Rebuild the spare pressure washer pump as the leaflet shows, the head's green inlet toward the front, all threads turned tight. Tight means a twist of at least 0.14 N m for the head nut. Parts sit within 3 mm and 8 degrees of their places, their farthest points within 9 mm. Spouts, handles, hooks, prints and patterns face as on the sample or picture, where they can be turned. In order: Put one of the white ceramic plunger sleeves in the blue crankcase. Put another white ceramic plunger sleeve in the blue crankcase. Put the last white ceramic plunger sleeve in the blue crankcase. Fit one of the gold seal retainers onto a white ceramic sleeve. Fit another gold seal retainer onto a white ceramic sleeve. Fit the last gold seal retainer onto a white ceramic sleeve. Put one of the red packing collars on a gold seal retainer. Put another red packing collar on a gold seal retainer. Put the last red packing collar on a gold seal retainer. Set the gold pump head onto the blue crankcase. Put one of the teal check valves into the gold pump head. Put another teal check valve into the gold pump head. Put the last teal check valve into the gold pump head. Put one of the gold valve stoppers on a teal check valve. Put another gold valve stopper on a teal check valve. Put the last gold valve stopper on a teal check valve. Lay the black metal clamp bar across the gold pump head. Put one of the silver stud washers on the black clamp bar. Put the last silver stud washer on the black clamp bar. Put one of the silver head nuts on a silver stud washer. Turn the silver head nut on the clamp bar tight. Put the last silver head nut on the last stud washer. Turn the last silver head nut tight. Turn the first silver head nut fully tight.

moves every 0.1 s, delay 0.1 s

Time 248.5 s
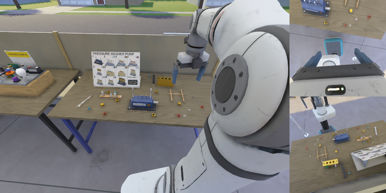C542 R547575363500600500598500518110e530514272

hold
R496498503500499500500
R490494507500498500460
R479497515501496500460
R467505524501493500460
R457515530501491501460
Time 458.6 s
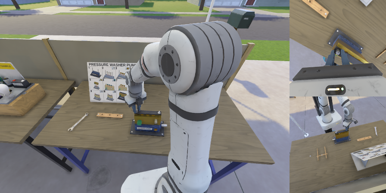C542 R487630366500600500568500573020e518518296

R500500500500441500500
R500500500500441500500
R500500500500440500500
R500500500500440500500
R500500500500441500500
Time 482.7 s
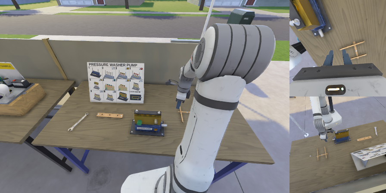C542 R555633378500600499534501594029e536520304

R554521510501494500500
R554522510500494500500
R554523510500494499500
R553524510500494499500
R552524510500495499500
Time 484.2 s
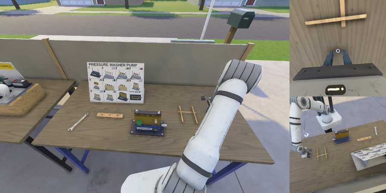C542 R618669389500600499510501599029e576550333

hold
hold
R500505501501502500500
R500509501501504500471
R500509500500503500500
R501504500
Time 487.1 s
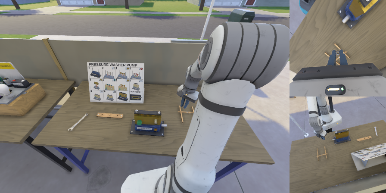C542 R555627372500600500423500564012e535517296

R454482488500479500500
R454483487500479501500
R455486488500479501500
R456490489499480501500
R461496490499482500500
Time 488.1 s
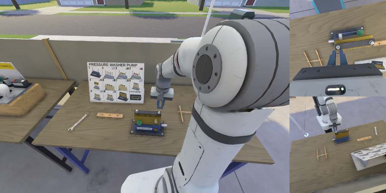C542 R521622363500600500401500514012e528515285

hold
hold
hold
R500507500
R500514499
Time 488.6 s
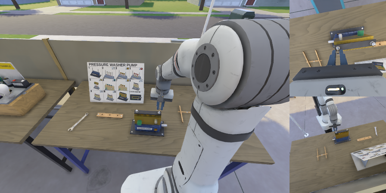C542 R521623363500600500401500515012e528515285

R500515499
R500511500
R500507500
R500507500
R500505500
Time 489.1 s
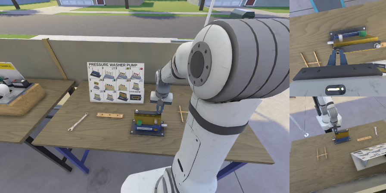C542 R521629363500600500401500515012e528516289

hold
hold
R500500499500523499500
R500500499500547499500
R500500499500560500500
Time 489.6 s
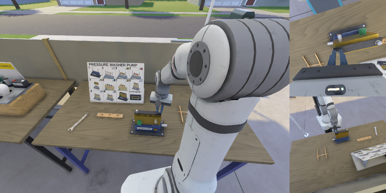C542 R521629363500600500410500543012e528516289

R500500499500561500500
R500500499500561500500
R500500499500561500500
R500500499499561500500
R500500499499561500500
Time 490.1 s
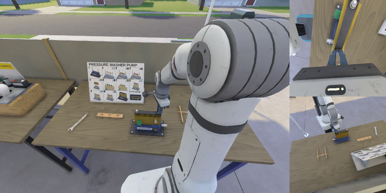C542 R521629363500600500491500600012e528516289

R500500499499561500500
R500500499499561500500
R500500499500561500500
R500500499499561500500
R500500499499561500500
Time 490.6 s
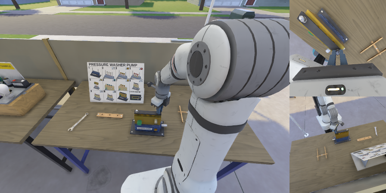C542 R521629363500600500582500557012e528516289

R500500499500561500500
R500500499500560500500
R500500499500560500500
R500500499500561500500
R500500499500561500500
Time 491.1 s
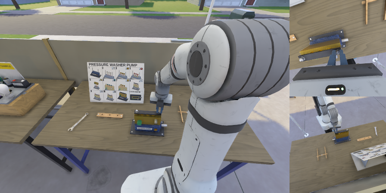C542 R521629363500600500591500458012e528516289

R500500499500561500500
R500500499500561500500
R500500499500561500500
R500500499500561500500
R500499499500561500500
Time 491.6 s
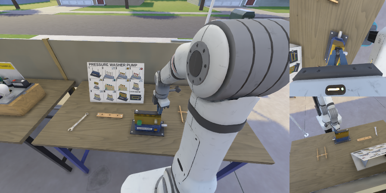C542 R521629363500600500510500400012e528516289

R500499499500561500500
R500499499500561500500
R500499499500561500500
R500499499500561500500
R500499499500554500510
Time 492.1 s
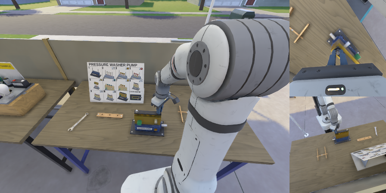C542 R521630363500600500419500442012e528516289

R500499499500515500508
R500499499500472500500
R500499500500446500500
R500500501500441500500
R500500501500441500500
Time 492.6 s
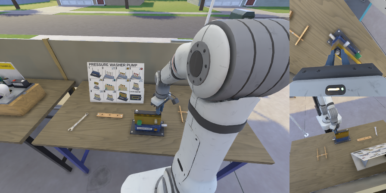C542 R521629363500600500444500417020e528516289

R500500500500441500500
R500500500500441500500
R500500500500440500500
R500500500500440500500
R500500500500441500500
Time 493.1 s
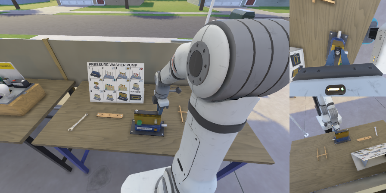C542 R521629363500600500542500409020e528516289

R500500500500441500500
R500500500500441500500
R500500500500440500500
R500500500500440500500
R500500500499441500500
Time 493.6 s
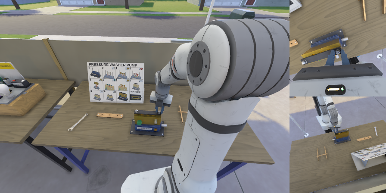C542 R521629363500600500599500488020e528516289

R500500500499441500500
R500500500500441500500
R500500500500440500500
R501499499500440500500
R500500500500441500500
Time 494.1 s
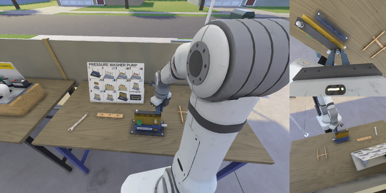C542 R521629363500600500562500578020e528516289

R500500500500441500500
R500500500500441500500
R500500500500440500500
R500500500500441500500
R500500500500441500500
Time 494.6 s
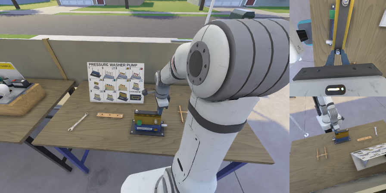C542 R521629363500600500466500594020e528516289

R500500500500441500500
R500500500500440501500
R500500500500443500480
R500502500500455500500
R500504500500470500500
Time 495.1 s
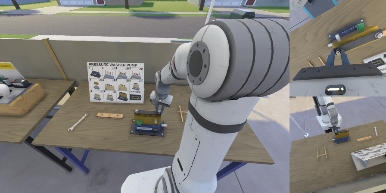C542 R521630363500600500404500527019e528516289

R500503500500486500500
R500502500500495500500
hold
hold
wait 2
R500502500500524500500
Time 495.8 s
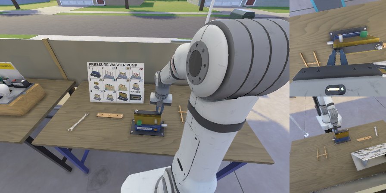C542 R521630363500600500401500514013e528516289

R500502500500547500500
R500502500500561500500
R500502500500562500500
R501502500500562500500
R501502500500562500500
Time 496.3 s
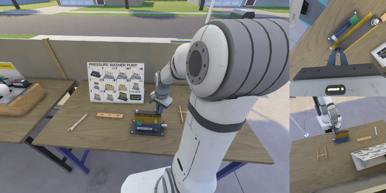C542 R521630363500600500442500581013e528516289

R501502500500562500500
R501502500500562500500
R501502500500562500500
R501502500500563500500
R501502499500563500500
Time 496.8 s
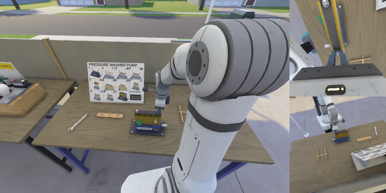C542 R521630363500600500541500591013e528516290

R501502499500562500500
R501502499500562500500
R501502499500562500500
R500502499500562500500
R500502499499562500500
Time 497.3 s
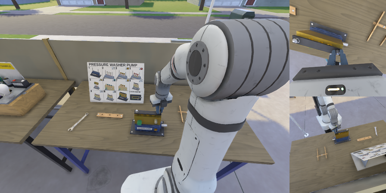C542 R521630363500600500599500511013e528516289

R500502499499563500500
R500502499500563500500
R500502499500562500500
R500502499499562500500
R500502499500562500500
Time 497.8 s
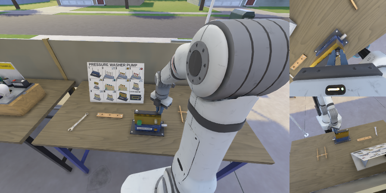C542 R521630363500600500559500419013e528516290

R500502499500562500500
R500502499499562500500
R499501499500562500500
R499501500500563500500
R500501500500563500500
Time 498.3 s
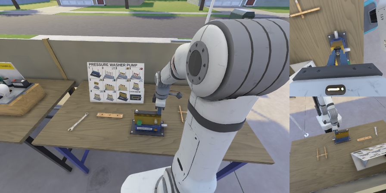C542 R521630363500600500460500408013e528516289

R500501500500562500500
R500501500500554500510
R500501500500516500507
R500501500500474500500
R500500500500448500500
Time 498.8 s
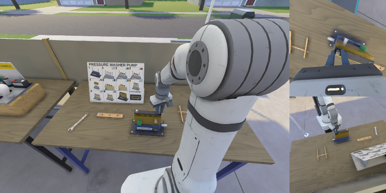C542 R521630363500600500412500453023e528516290

R500500500500442500500
R500500500500440500500
R500500500500440500500
R500500500500440500500
R500500500500441500500
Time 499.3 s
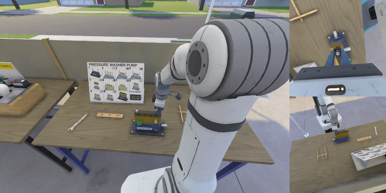C542 R521630363500600500492500400020e528516290

R500500500499441500500
R500500500499441500500
R500500500500440500500
R500500500500440500500
R500500500500441500500
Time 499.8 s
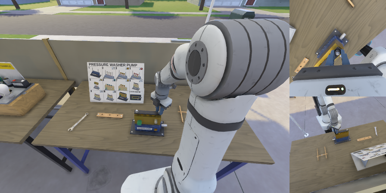C542 R521631363500600500581500441020e528516290

R500500500500441500500
R500500500500441500500
R500500499500441500500
R500500500500441500500
R500500500500440500500
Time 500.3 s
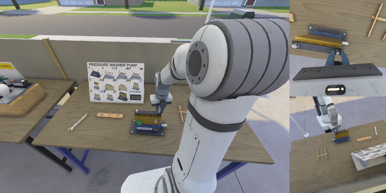C542 R521631363500600500593500537020e528516290

R500499500500440500500
R500500500500440500500
R500500500500441500500
R500500500500441500500
R500500500500441500500
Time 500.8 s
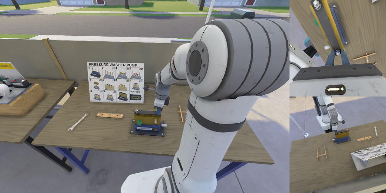C542 R521631363500600500516500599020e528516289

R500500500500441500500
R500500500500441500500
R500500500500440500500
R500500500500440500500
R500500500500443500480
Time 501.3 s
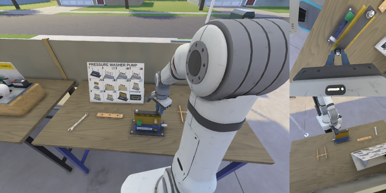C542 R521631363500600500424500565020e528516290

R500500500500456500500
R500500501500471500500
R500500501500485500500
hold
hold
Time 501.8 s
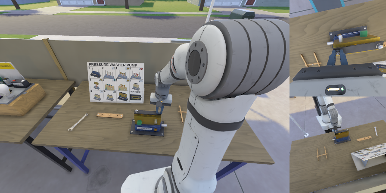C542 R521631363500600500401500514013e528516290

hold
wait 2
R500500501500524500500
R500500501500547500500
R500500501501560500500
R500500501500561500500
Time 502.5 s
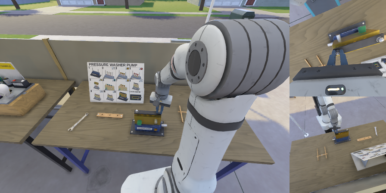C542 R521631363500600500414500551013e528516290

R500500501500562500500
R500500501500562499500
R500500501500562499500
R500500501500561500500
R500500500500561500500
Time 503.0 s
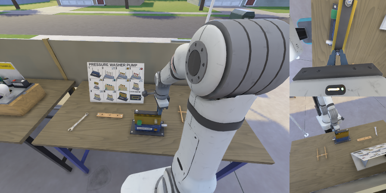C542 R521631363500600500502500600013e528516290

R500500500500561500500
R500499500500561500500
R500499500500561500500
R500499500500561500500
R500499500500561500500
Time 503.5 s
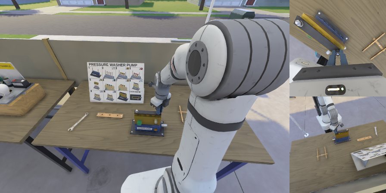C542 R521631363500600500587500549013e528516290

R500499500500560500500
R500499500500560500500
R500499500500561500500
R500499500499561500500
R500499500499561500500
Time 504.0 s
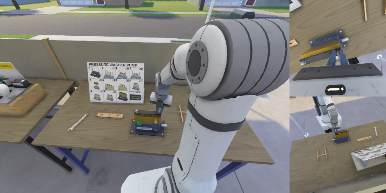C542 R521631363500600500586500449013e528516290

R500499500500561500500
R500499500500561500500
R500499500500561500500
R499499500500561500500
R499499500500561500500
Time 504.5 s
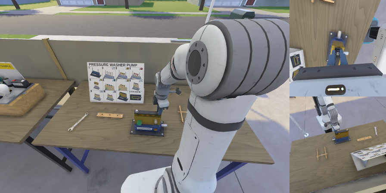C542 R521631363500600500499500400013e528516290

R499499500500561500500
R499499501500561500500
R500499501500561500500
R500499501500553500510
R500499501500514500507
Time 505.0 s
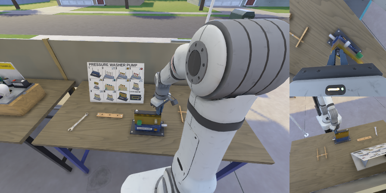C542 R521631363500600500419500442013e528516290

R500499501500471501500
R500500500500445500500
R500500499500440500500
R500500499500439500500
R500500500499439500500
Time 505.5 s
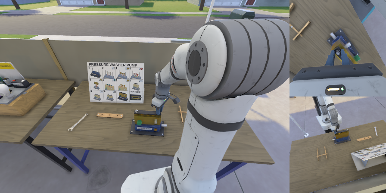C542 R521631363500600500455500411020e528516290

R500500500500439500500
R500500500500439500500
R500500499500439500500
R500500500500439500500
R500500501500439500500
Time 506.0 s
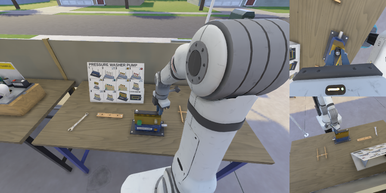C542 R521631363500600500555500416020e528516290

R500500500500440500500
R500500500500440500500
R500500500499439500500
R500499500500439500500
R500500500500439500500
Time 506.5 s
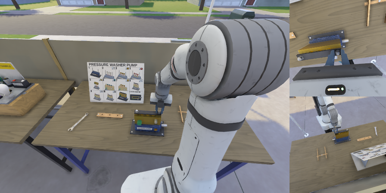C542 R521631363500600500600500505020e528516290

R500500500500439500500
R500500500500439500500
R500500500500439500500
R500500499500439500500
R500500500500439500500
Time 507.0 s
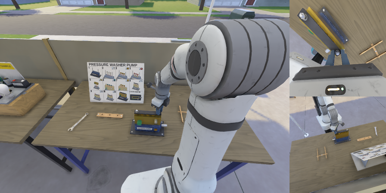C542 R521631363500600500546500589020e528516290

R500500500500439500500
R500500500500439500500
R500500500500439500500
R500500500500439500500
R500499500500440500480
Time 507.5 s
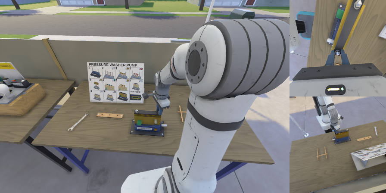C542 R521631363500600500455500589020e528516290

R500499500500440500500
R500500500500443500500
R500500500500462501500
R500500500500484501500
hold
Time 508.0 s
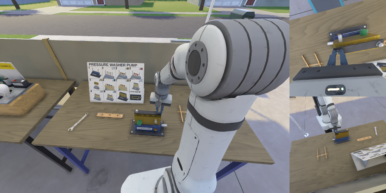C542 R521630363500600500401500515012e528516290

hold
hold
hold
R500500500501523500500
R500500500501546500500
R500500500501560500500
